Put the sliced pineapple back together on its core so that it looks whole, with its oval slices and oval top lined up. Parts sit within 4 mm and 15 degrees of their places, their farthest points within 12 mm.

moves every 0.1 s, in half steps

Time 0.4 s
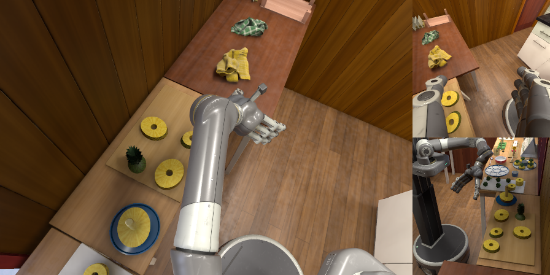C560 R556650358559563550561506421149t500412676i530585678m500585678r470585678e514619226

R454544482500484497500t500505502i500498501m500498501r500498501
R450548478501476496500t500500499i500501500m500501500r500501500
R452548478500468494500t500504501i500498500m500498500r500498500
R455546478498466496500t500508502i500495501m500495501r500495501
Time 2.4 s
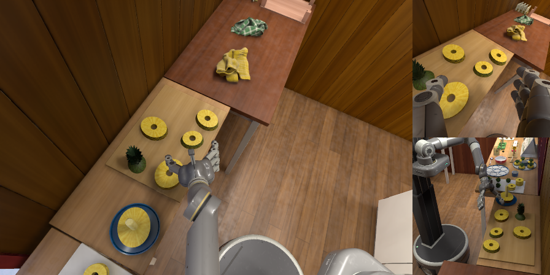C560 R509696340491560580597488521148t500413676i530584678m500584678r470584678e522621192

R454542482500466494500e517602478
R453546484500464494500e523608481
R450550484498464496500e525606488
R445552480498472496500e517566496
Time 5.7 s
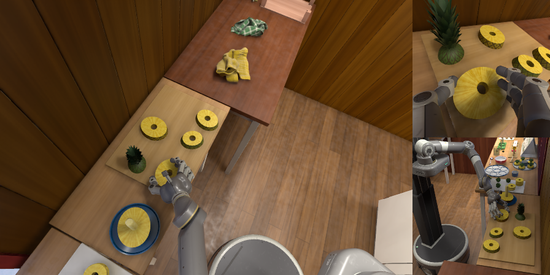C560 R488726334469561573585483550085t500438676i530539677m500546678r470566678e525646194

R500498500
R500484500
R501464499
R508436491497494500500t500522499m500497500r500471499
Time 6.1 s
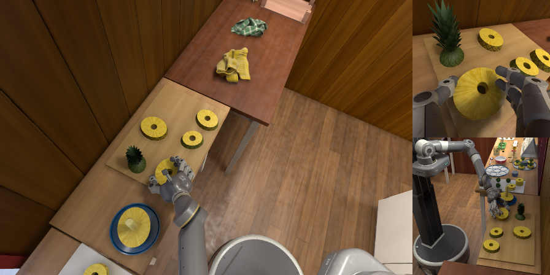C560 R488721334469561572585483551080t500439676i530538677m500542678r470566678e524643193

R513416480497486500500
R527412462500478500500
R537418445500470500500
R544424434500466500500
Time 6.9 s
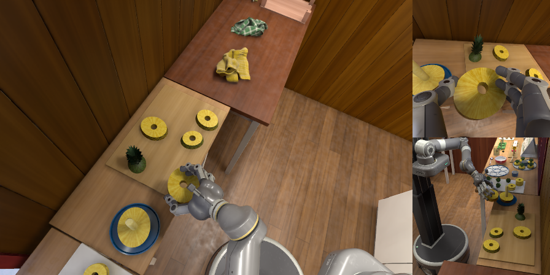C560 R503689310444562555559483579079t500439676i530539677m500542678r470566678e534640175

R517472472
R507488487
hold
R500498500
hold
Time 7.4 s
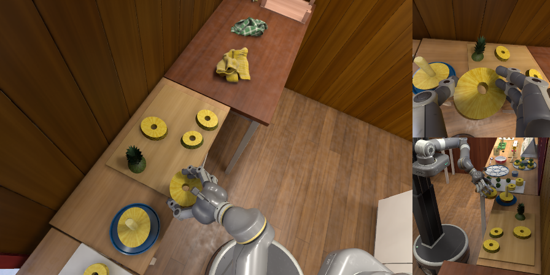C560 R504687308443562554557484580079t500439676i530539677m500542678r470566678e535637173

R500498497
R490500493500498500500
R477500484
R458500472501494501500
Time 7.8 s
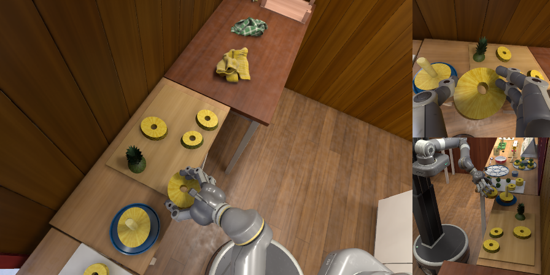C560 R502687306442562553557484581079t500439676i530539677m500542678r470566678e536637171

R442498463503488503500
R432500456504484501500
R424500452504480501500
R423500451504478504500
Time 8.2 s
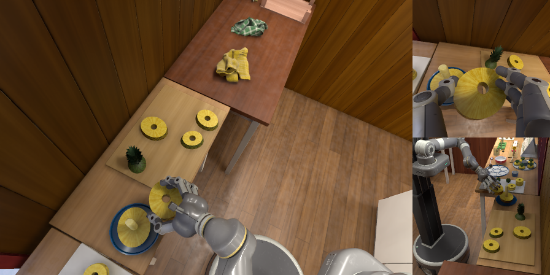C560 R487687297436560548547482586079t500439676i530539677m500542678r470566678e541637166

R423500451504480504500
R423502451503480503500e514516488
R426500454503482503500
R437502462503488503500
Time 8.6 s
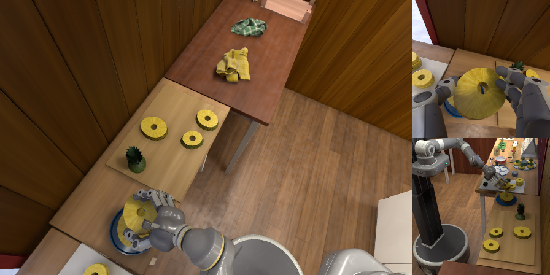C560 R469688286428557539534480592079t500439676i530539677m500542678r470566678e544640164

R452502470501494501500
R474510481
R490516491
R497518497
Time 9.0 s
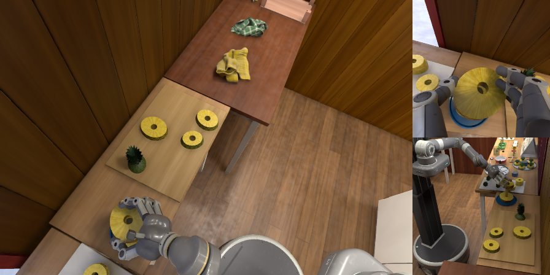C560 R462690281427557538532480593079t500439676i530539677m500542678r470566678e545640162

R500516500
R501518501
R501522501
R500534500
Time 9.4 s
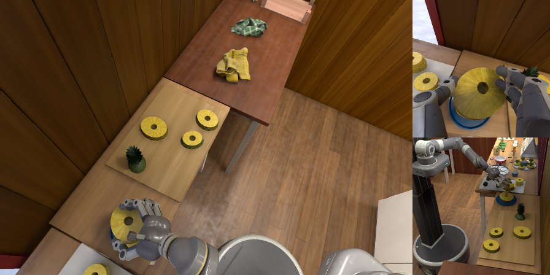C560 R462694281427556538532480593079t500439676i530539677m500542678r470566678e545643163

R501550499e503522506
R503560500e500516506
R501564501e493508510
R500564500e489502512
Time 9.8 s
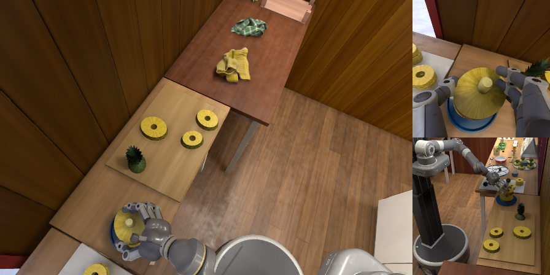C560 R462707281426556538532480593079t500439676i530539677m500542678r470566678e545647165

R501558499e486494512
R503542500e489498512
R501526499e497506506
R501512499e500504503
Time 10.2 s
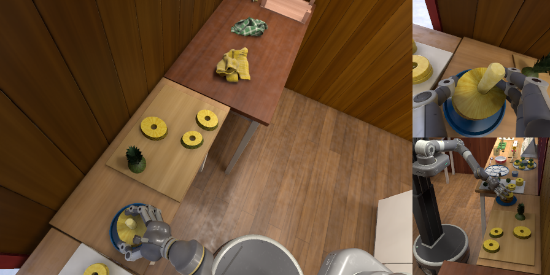C560 R462717281426556538532480593079t500439676i530539677m500542678r470566678e543648167

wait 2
R501500501
Rt500515499m500499500r500479500
Rt500505500m500499500r500493500
R500498500t500499500i500501500m500501500r500501500
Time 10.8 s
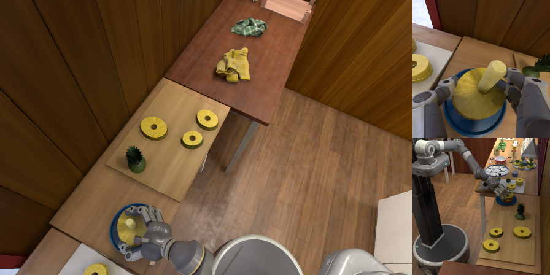C560 R462718281426556538532480593080t500438676i530539677m500542678r470567677e544648167

Rt500498500i500503500m500502500r500502500
Rt500497500i500504500m500504500r500502500
Rt500496500i500505500m500505500r500503500
R503498500t500487500i500520500m500521500r500510500
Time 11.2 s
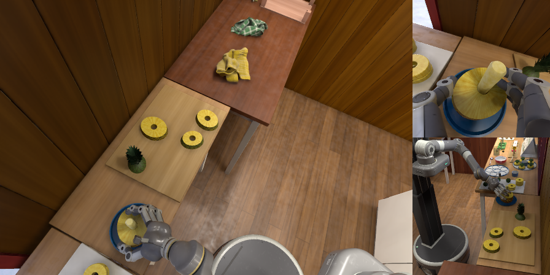C560 R462717281427556538532480593088t500434676i530543677m500546678r470571677e543648167

R511490494t500479499i500531501m500526500r500517501
R525478485t500484499i500525500m500527500r500515500
R543460477t500493500i500518500m500517500r500506500
R557446473500498500500t500501500i500509500r500498500
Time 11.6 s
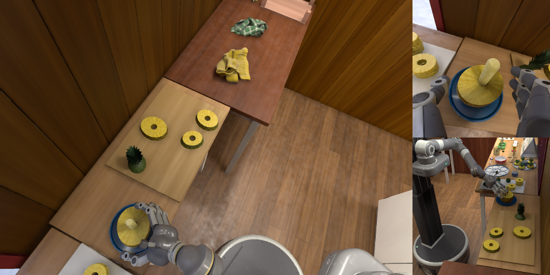C560 R469711277426556538532480593134t500419676i530573678m500575678r470586678e547644162

R561444478i500506500r500494500
R558448490500496500500r500494500
R542462517500494500500r500494500
R526480543500492500500r500496500
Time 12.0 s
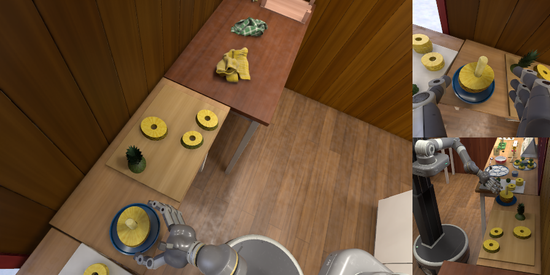C560 R480701278425556535529480594133t500421676i530577678m500577678r470579678e551641158

R509498570499490499500
R500508586499488499500e418528596
R494514595500488500500e404494613
R492514598499488501500e412490623
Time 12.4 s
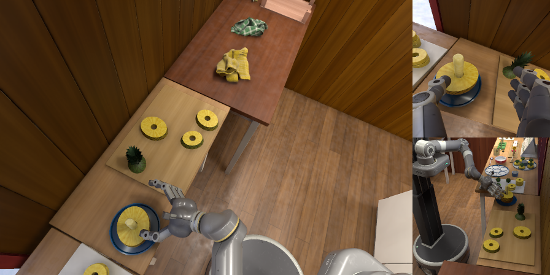C560 R479703296423557528520480596133t500420676i530577678m500577678r470577678e534645177

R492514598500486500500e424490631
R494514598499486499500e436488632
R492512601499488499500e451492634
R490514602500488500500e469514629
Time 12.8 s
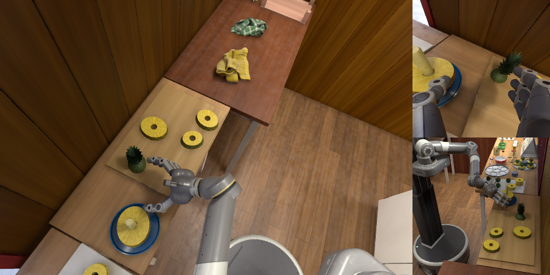C560 R477706318420557520510481598133t500420676i530577678m500577678r470577678e520644206

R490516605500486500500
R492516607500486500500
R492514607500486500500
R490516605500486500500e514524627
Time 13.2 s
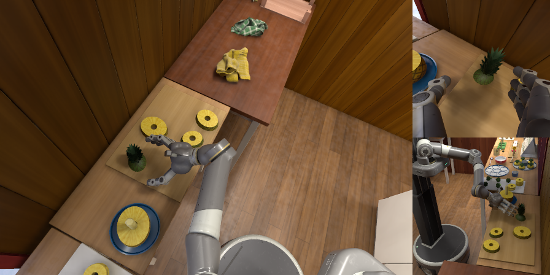C560 R475710342419558510499481598133t500420676i530577678m500577678r470577678e518649235

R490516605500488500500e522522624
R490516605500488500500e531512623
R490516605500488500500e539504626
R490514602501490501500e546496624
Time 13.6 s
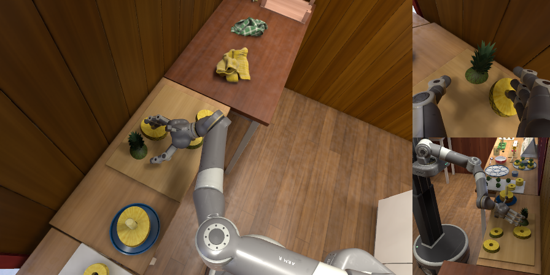C560 R473714365419558501488482598133t500420676i530577678m500577678r470577678e525652264

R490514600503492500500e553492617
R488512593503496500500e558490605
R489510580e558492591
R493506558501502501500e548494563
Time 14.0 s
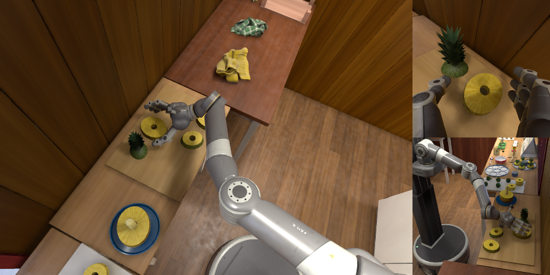C560 R471716384419558497484482597133t500420676i530577678m500577678r470577678e539651289

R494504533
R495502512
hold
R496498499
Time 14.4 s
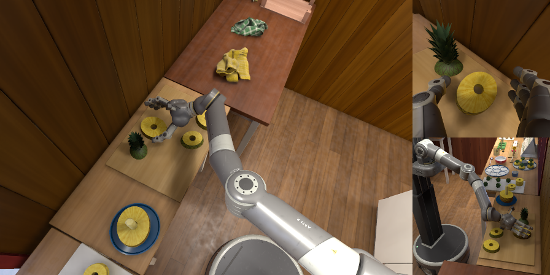C560 R471717387418558498485481597133t500420676i530577678m500577678r470577678e543650294

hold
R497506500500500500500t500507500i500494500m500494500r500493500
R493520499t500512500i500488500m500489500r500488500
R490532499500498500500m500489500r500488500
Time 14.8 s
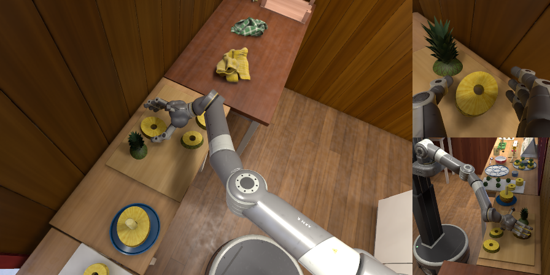C560 R469719387418558498484481597118t500428676i530569678m500569678r470569678e544651295

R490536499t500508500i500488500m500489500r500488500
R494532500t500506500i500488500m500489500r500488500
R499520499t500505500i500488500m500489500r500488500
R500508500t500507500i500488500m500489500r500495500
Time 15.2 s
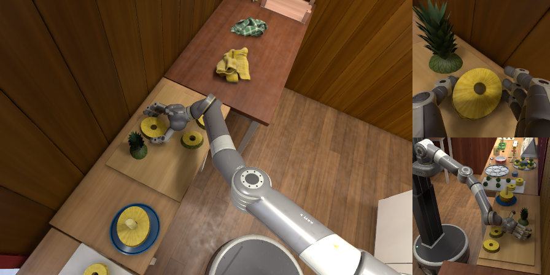C560 R468725386418558498484481597099t500434676i530555678m500557678r470557678e548653298

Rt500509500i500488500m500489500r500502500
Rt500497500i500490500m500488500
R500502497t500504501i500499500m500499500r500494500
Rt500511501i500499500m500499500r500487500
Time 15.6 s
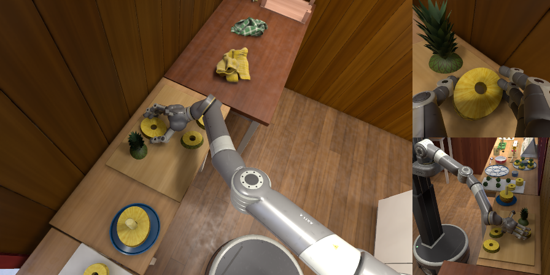C560 R468726386418558498484481597088t500436676i530546678m500547678r470558678e548653297

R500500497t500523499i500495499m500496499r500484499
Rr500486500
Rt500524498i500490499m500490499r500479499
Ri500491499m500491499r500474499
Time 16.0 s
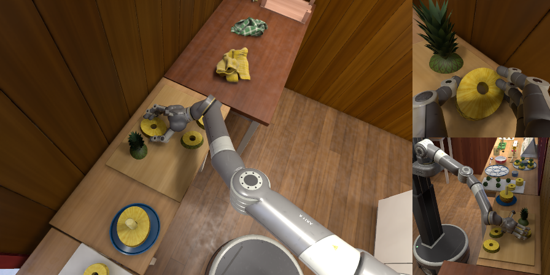C560 R468726386418558498484481597073t500445676i530539677m500541677r470560678e547653297

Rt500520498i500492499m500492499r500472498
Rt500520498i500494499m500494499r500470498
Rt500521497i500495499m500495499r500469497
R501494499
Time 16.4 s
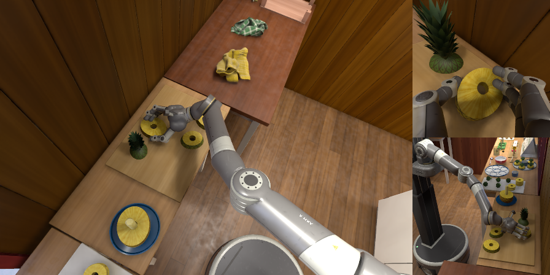C560 R468726386418558498484481597065t500446676i530531676m500534676r470559678e547653297

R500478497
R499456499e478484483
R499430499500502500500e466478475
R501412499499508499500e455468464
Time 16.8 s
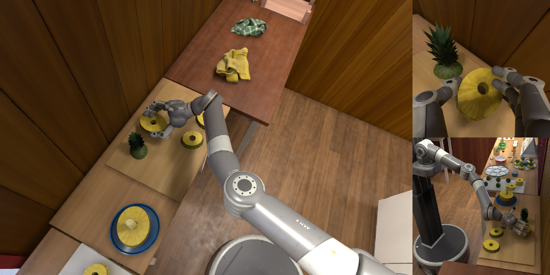C560 R469714386418558499486481597064t500447676i530530676m500534676r470559678e542650293

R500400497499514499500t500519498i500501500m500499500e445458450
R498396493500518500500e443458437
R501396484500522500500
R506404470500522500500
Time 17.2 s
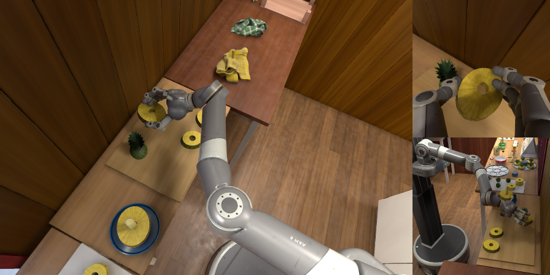C560 R469692384419558512500481598064t500447676i530531676m500534676r470559678e530641280

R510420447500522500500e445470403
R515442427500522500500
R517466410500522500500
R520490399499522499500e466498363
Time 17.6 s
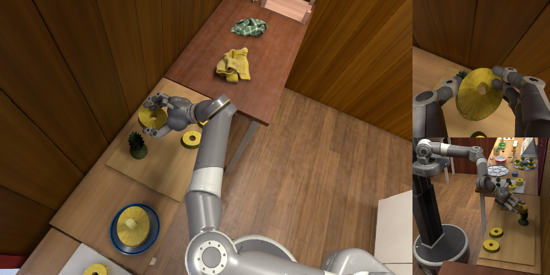C560 R473681367422558525518481597064t500447676i530531676m500534676r470559678e518635255

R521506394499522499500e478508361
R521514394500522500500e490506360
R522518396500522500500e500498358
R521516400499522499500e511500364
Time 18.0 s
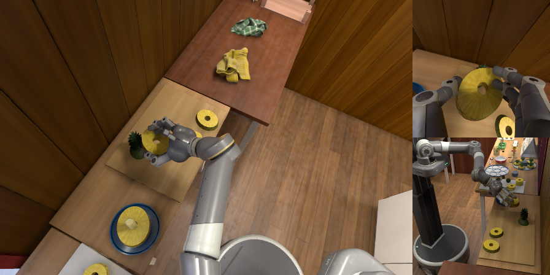C560 R478684344428557539534481592064t500447676i530531676m500534676r470559678e516636224

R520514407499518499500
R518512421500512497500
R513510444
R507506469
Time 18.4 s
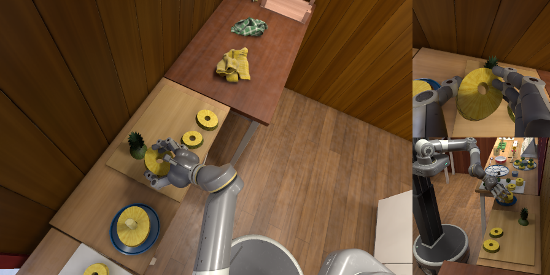C560 R481686329431558544541481589064t500447676i530531676m500534676r470559678e520636202

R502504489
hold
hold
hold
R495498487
